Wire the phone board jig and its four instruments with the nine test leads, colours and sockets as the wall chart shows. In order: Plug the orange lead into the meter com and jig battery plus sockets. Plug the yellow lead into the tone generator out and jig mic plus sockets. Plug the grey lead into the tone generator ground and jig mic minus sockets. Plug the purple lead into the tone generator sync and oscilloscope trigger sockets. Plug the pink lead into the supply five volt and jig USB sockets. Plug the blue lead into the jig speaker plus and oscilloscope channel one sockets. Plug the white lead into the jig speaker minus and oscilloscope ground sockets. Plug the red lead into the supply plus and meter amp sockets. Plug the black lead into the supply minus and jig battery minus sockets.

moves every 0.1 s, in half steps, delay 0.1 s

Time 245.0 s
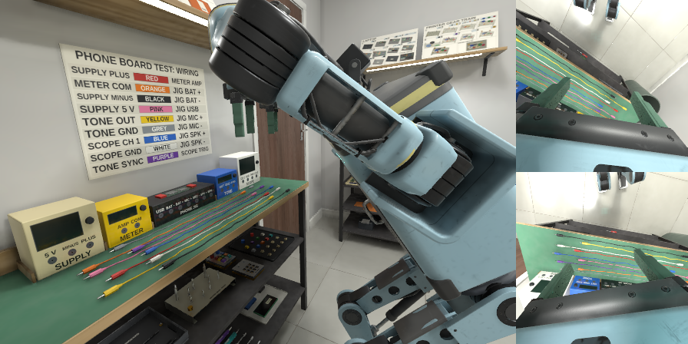C512 R515513474500600500483500401110e550486536 L493508402499600501483501401110e503480330

hold
B503501495
B512504483
B524508467
B535511453
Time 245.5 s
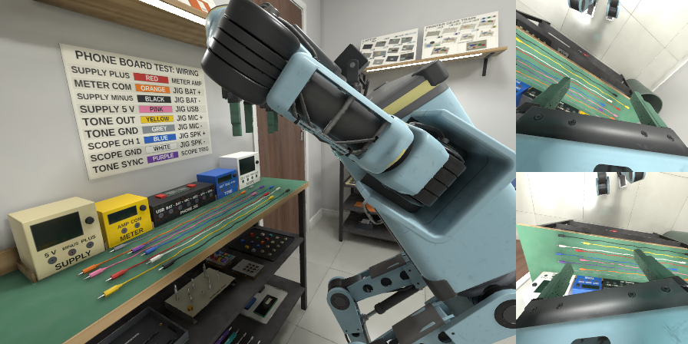C512 R514513477500600500478500402110e551486537 L489507407499600501478501402110e494480334

B543514441
B547515435
B548515432
B546514435
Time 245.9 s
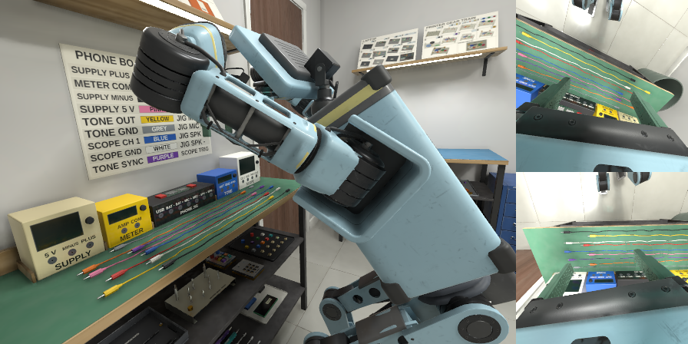C512 R507513489500600500462500407110e554486541 L471508424500600501462501407110e469480348

B542512442
B534510453
B523508467
B512504483
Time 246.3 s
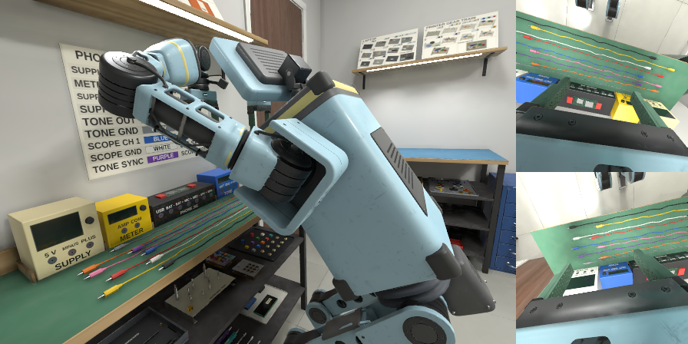C512 R503514503501600500447500415110e560486546 L456508445500600501447501415110e438480374

hold
hold
hold
hold
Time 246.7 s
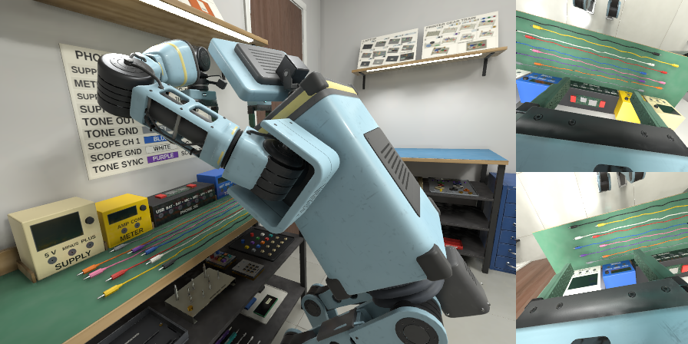C512 R504513503500600500446500416110e560486546 L456508445500600501446501416110e437480375

hold
hold
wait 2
R500502500 L500502500
Re501496501 Le499496499
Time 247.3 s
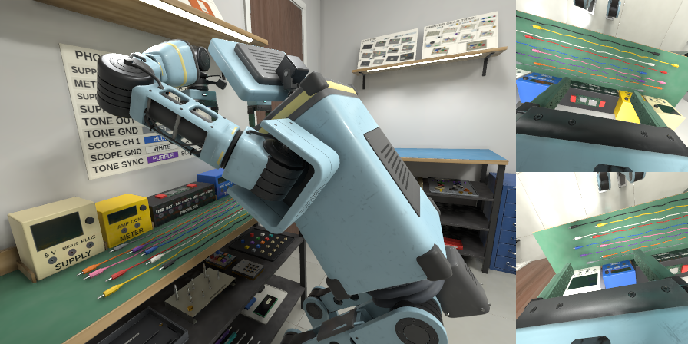C512 R504513503500600500446500416110e560486546 L456508445500600501446501416110e437480375

Re503492503 Le497492497
Re503490503 Le498490496
Re503488503 Le498488496
Re504484504 Le497486495
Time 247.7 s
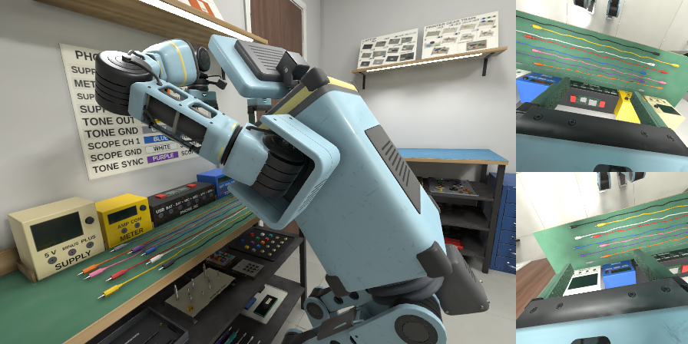C512 R504513503500600500446500416110e561484547 L456508445500600501446501416110e436478375

R499502501e504482504 L500502500e497482495
Re504480504 Le497480495
R500502500e506478505 Le495480493
Re507476504 L500502500e497478495
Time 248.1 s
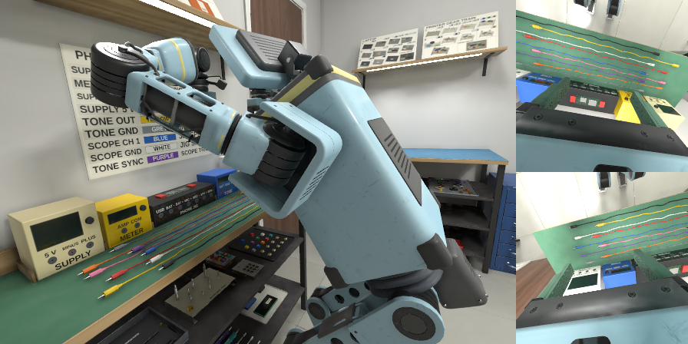C512 R504514503500600500446500416110e562481547 L456508445500600501446500416110e436475374

Re506476502 Le497478495
R500502500e504476504 Le497478495
Re506474502 Le498474493
Re506474502 Le500474494
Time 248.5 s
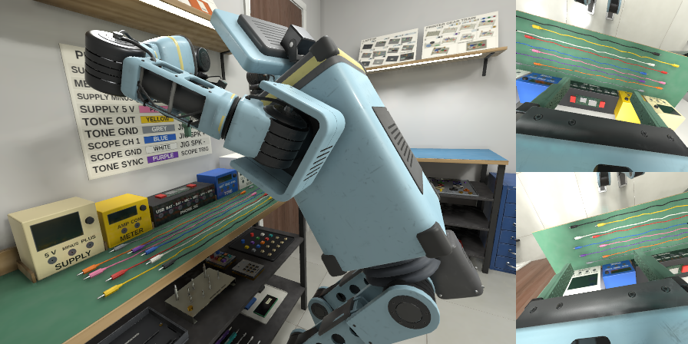C512 R504514503500600500446500416110e563475548 L456508446500600501446500416110e435470373

Re506472500 L501502499e500474494
Re506472500 Le501472496
Re506470500 Le502470494
Re508466497 L500498500e504468496
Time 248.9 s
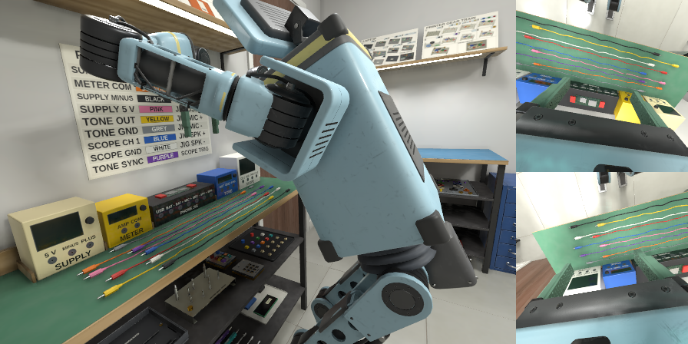C512 R504514503500600500446500416110e565467548 L456508445500600501446500416110e435462371

Re507468495 Le507470495
R500500500e504474496 Le505474497
Re504478496 L501500499e505480497
R499496501e505478494 Le505480497
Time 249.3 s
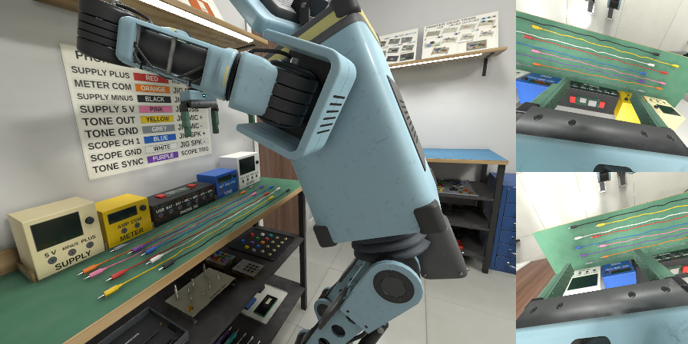C512 R504513503500600500446500416110e566461547 L456508446500600501446500416110e437456370

Re503488497 L501502499e503490500
R500494500e503488497 Le504488498
L500498500
hold
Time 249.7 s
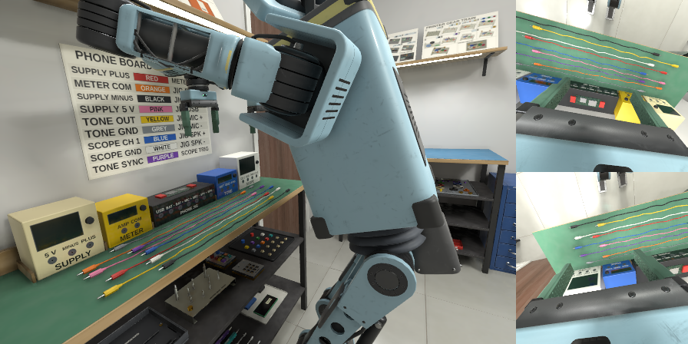C512 R504514503501600500446500416110e566459547 L456508445500600501446500416110e437454370

hold
hold
hold
hold
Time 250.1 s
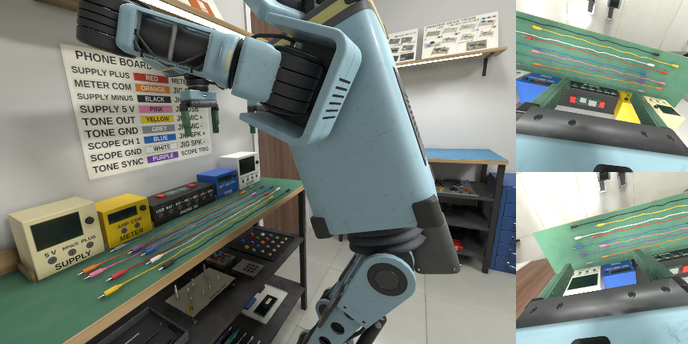C512 R504513503500600500446500416110e567459547 L456508445500600501446501416110e437454370

E505501
E524506
E548511
E562514
E553512
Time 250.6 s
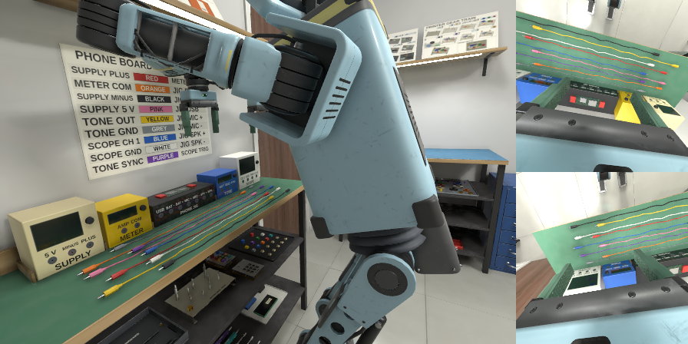C512 R504513503500600500446500416110e567459547 L456508445500600501446501416110e437454370

hold
hold
hold
hold
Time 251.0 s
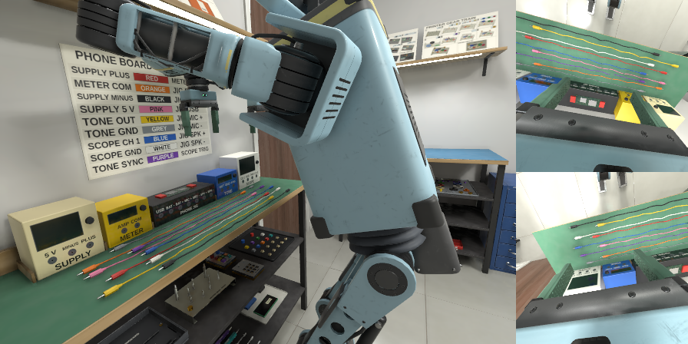C512 R504513503500600500446500416110e567459547 L456508445500600501446501416110e437454370

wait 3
R495512503502510503495 L489512486501492502495
R489524509502520506486 L474526471503482505486
R485534510503526508500 L462538460504474507500
R482540512504532509492 L456544454503470508492
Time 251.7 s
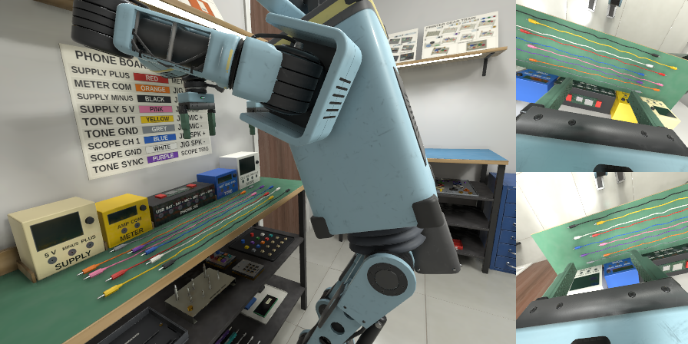C512 R502517505497600501438499422096e567461547 L452512441497600502454501411096e436457363

R483544514505534508500 L454548451503468508500e498514449
R483542514505532508492 L454548451504468509492e500516448
R482542512505532508500 L453546449502468511500
R483544514505534508491 L455548448501468509492
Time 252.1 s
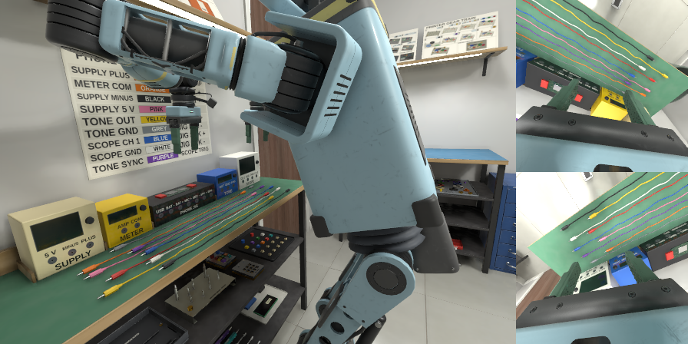C512 R498526507492599506421497439080e564464548 L442522431490599503477501403080e435461352

R481542515507534510500 L454546451501468509500
R480542513508534509492 L454546451499468510491
R482542512507534507500 L455546453499468510500
R483542514507534507492 L455546453499468510492e504518469
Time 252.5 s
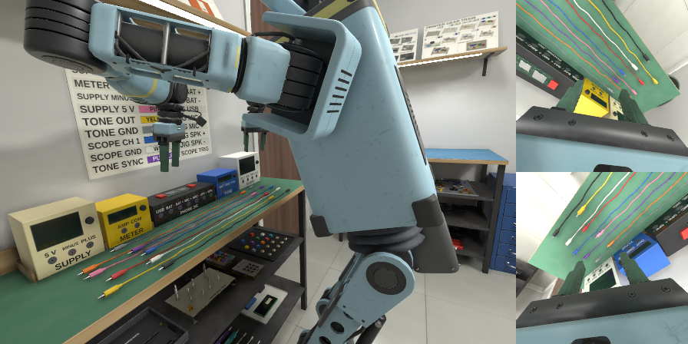C512 R495535510489599513409495459063e561466547 L433531421484599501499500400063e436466345

R483542514509532506500 L454548451499468510500e504518473
R483542514508532505492 L454546451498468511492e503520479
R482542512508534505500e464512488 L454546451497468509500e502522477
R482540512510534505492 L454546451497468509492e502522482
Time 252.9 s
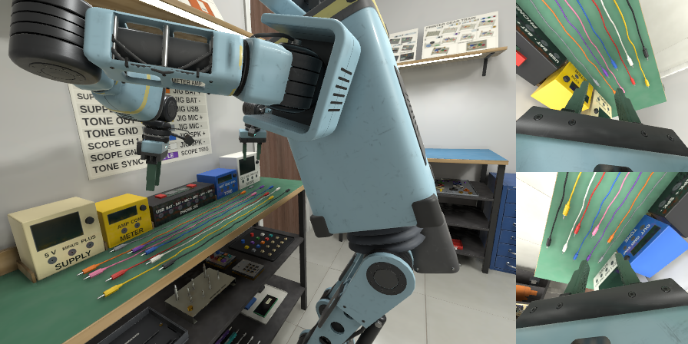C512 R491544513489597521402493483047e555471546 L423542411477597495523500403047e436470339

R482540512510534505500 L454548451497468509500e502522484
R483542514509534503493 L455548453495468508492e501520490
R483542514509532503500 L454544454495468508500
R482546512510532501493 L454546451495468508493
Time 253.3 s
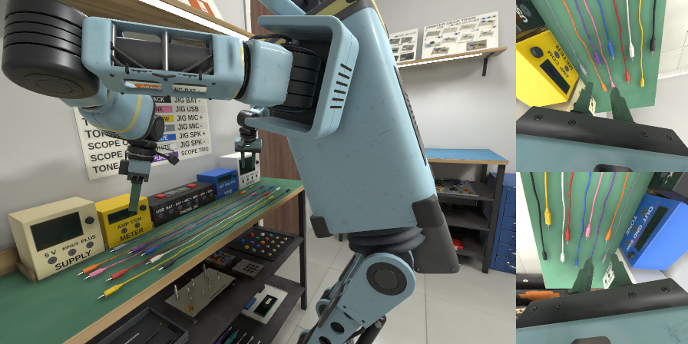C512 R487553516493595531401490509032e546474543 L412552400473595486547500412031e437475335

R482546512510534501500 L454550451494468509500
R482548512510534501496 L454554451494468509497
R483552514510534501500 L455558453494470509500e494522513
R483552514509532499500 L457556456494472506500
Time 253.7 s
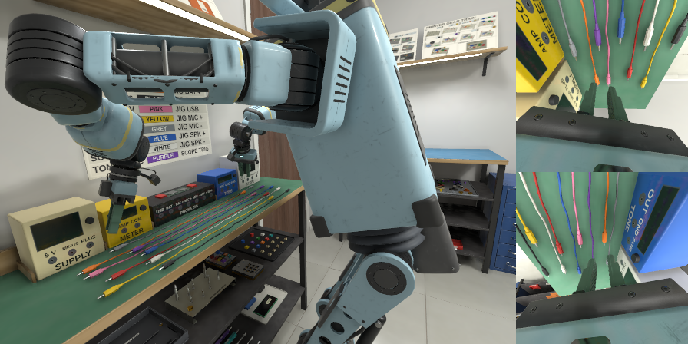C512 R482565519503592539407488536021e535483537 L401565388473593474569500428021e436482336

R486546511507526500500 L464548463494476506500
R490536507506520501500 L475538473496482505500
R495520503 L489522486497490502500
R498506501502502499500
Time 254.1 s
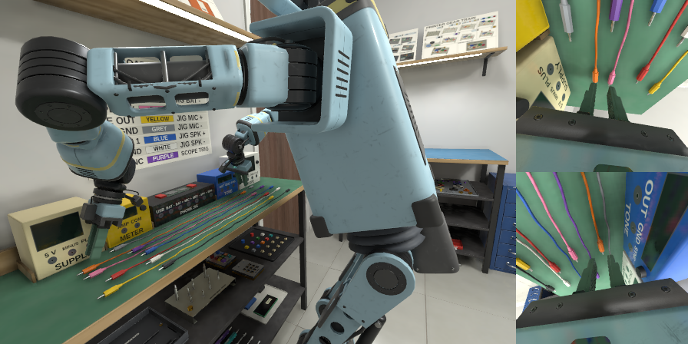C512 R479574521511590543415486551021e531489534 L394574381474591467579500439021e435485339

hold
hold
R499516506500502500497 L484506505503500501500
R498530511 L473514510504498502500
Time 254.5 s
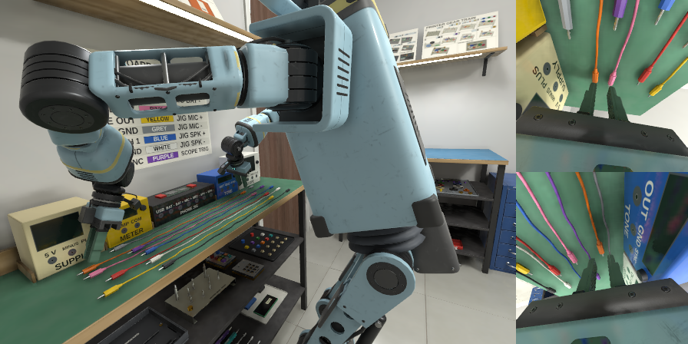C512 R479575521511589543416486552021e530490533 L394575381475591466580500441021e435486340

R499534510500502500500 L482522509
R499528506 L493524504
R498524501 L500526500
R499522498 L502526499
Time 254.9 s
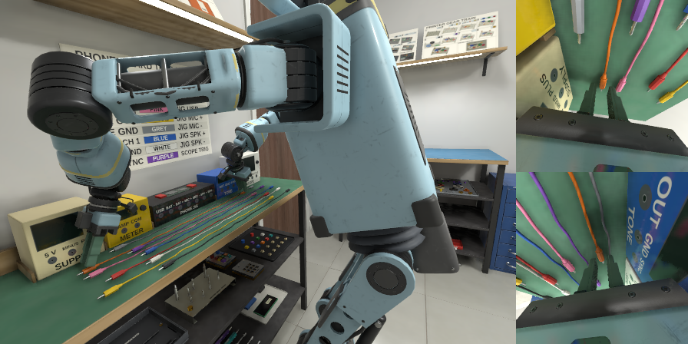C512 R479582523512589543417486553018e529494532 L390580382474591467581501441021e434489343

R500518500 L500520500e498504511
R500512500 L500512500
R500512500 L500510500
hold
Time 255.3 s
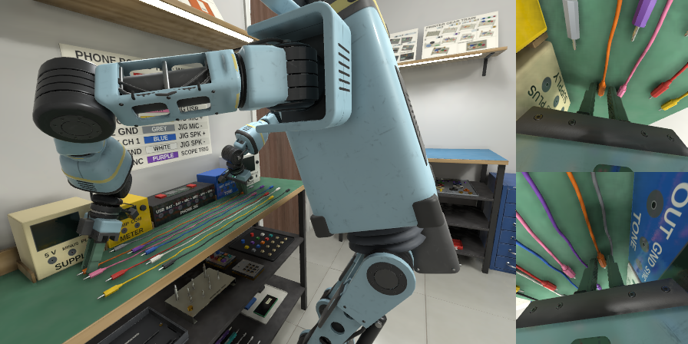C512 R479584523512589543417486553018e529495531 L390583382474591467581502441021e434490344

hold
R499510498 L499508503
R499506498498500501483 L499506503500500500479
hold
hold
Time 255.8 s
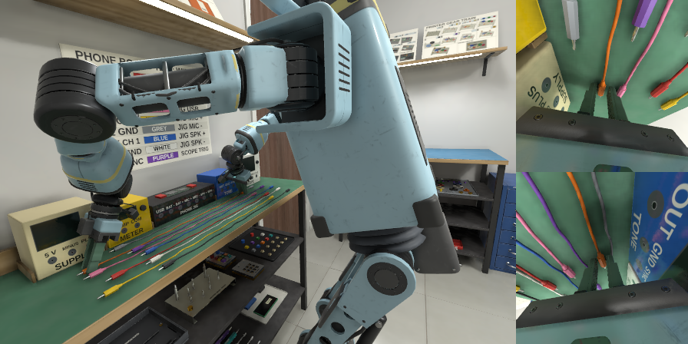C512 R479584522513589543416487553011e529495531 L390583382474590466581501441011e434490345

hold
hold
hold
R488488482 L513490513502502499500
R478470462498496501500 L526474526502506499500
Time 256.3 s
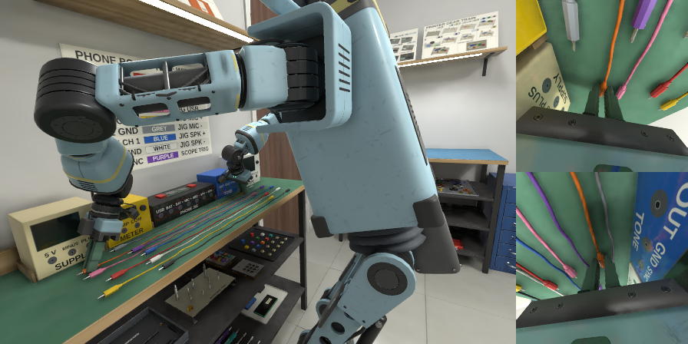C512 R479584522513589543417486553011e528495531 L391583382474591466581501441011e434490344

R472450449499484498500 L526460533500516500500
R470442446501472497500e473460477 L523458533500528500500
R467446445501466497500 L518462531500534500500
R464454445500464496500 L514468529500536500500
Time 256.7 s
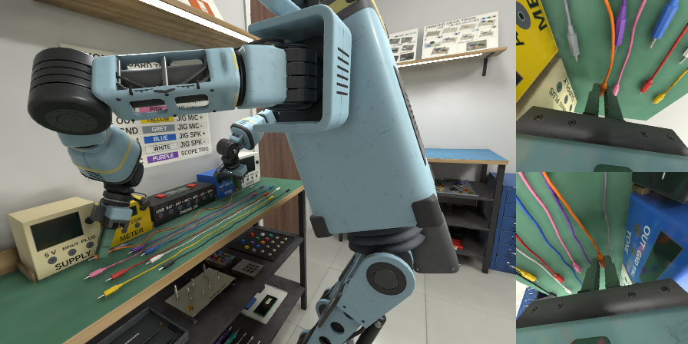C512 R472573511507590544409487540011e523488526 L396574390469591471571502429010e434485342

R465472446498462494500 L511474528499536498500
R465484449498462497500 L511474528500536500500e503498486
R465494449499462498500 L514480529500536500500e503502486
R464500447501462497500 L513486527500536500500
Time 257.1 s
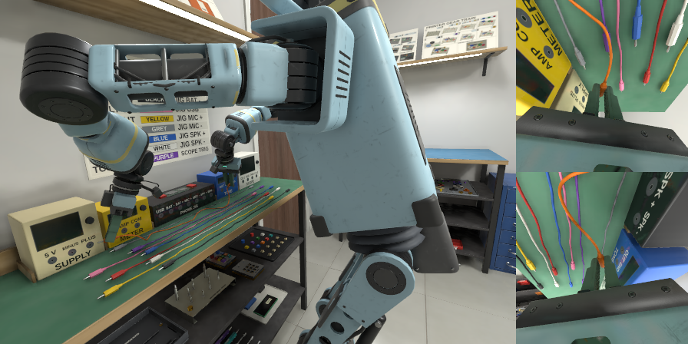C512 R466567501498590544402490516011e519485522 L399569395463591479552501414010e435483340

R464500447501462497500 L511486528500536500500
R465502449501462497500 L513494527500536500500
R465502449501462497500 L514498529500536500500
R466502448502462496500 L513500527500536500500
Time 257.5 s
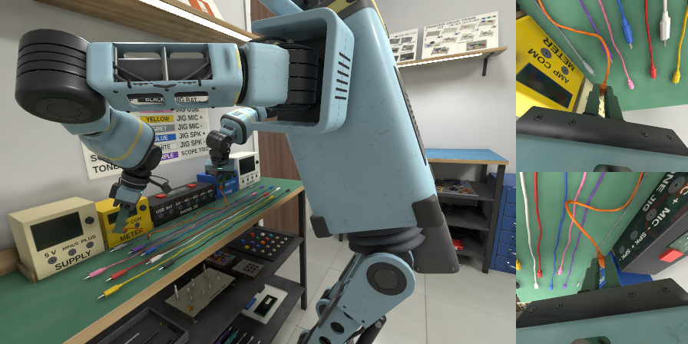C512 R457567488486590542402493483011e513485513 L402566402458590491523501403010e435483338

R466502448501464497500 L511500528500536500500e501494497
R464502447501462497500 L513502527500538500500e500492500
R464500447502462496500 L513500527501538502500
R466500448502462496500 L513502527501536502500
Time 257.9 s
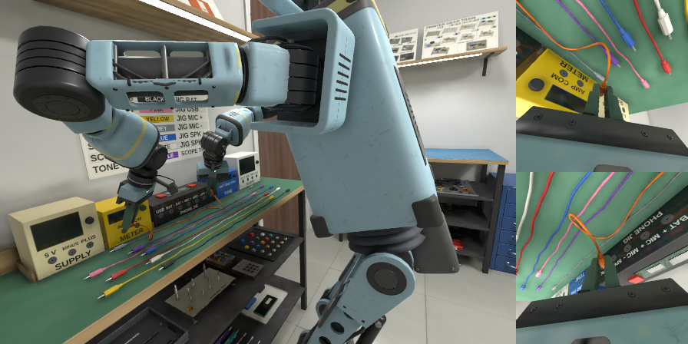C512 R450567478478590538409495459011e509486508 L404566407457590502498501400010e435482338

R464500447502462499500 L513502527500536500500
R465502449502464499500 L513502527500536500500
R465502449503462498500 L512502530502536499500
R465502449503462498500 L511504528502536499500
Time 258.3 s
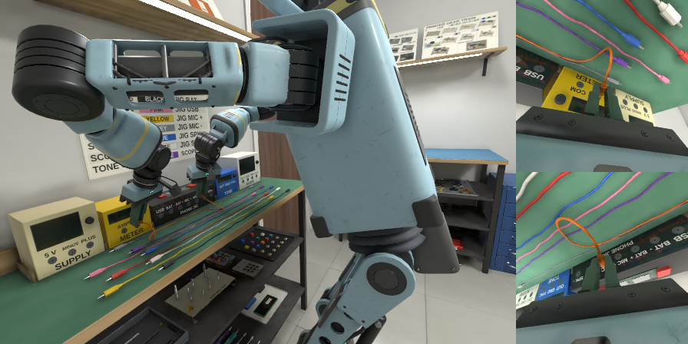C512 R441568465469590531426499432011e505487498 L407566415458590515467501406010e435482338

R465512456502466499500 L507514526500532500500e499516503
R466524465502472499500 L502526525500528500500
R476538485502482499500 L496538519501516502500
R486542500500494500500 L493540512501506502500
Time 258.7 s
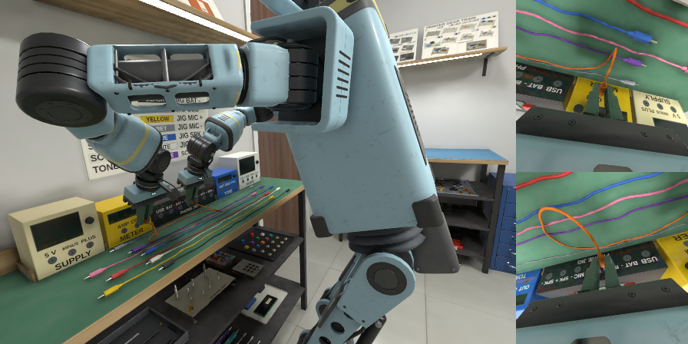C512 R433571456464590525445501417011e503491491 L408570420463590524446501416010e435485340

R493526504 L496526505
hold
R500500500
hold
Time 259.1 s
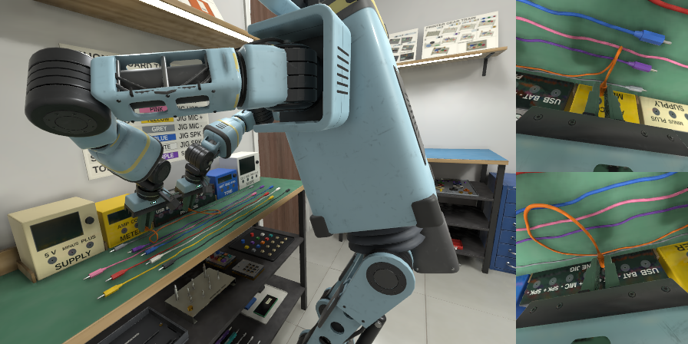C512 R432576457464590524445501416011e503494490 L408575421463589525445500416010e434487341

hold
hold
hold
hold
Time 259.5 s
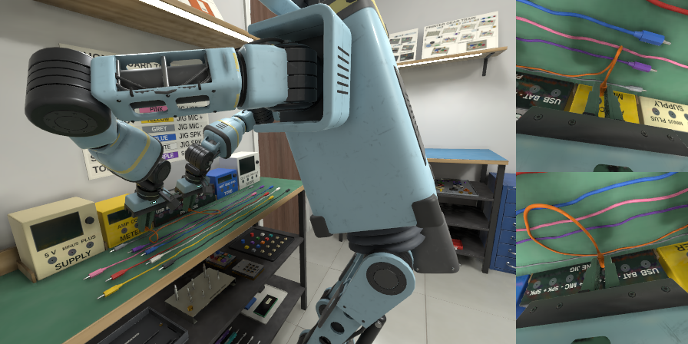C512 R432576457464590524445501416011e503494490 L408575421463589525445500416010e434487341

R498500501500498500500 L497500502499498498500
R495500503499498498500 L493500504
R493500507 L490500507
R491500508 L488500508
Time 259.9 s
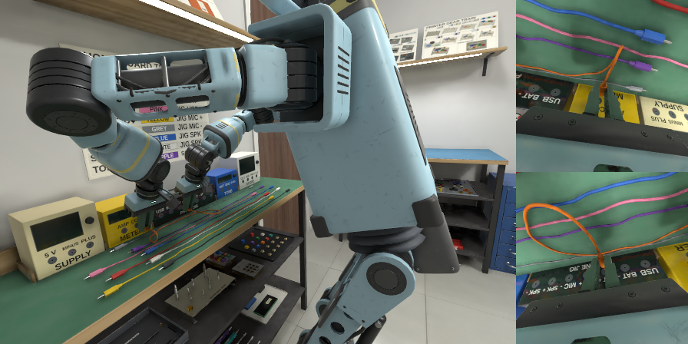C512 R431576458464590524446501416011e503494490 L407575422463590524446501416010e434487342

R488500508 L488500508
R489500505 L488500508
R493500504 L492500505
hold
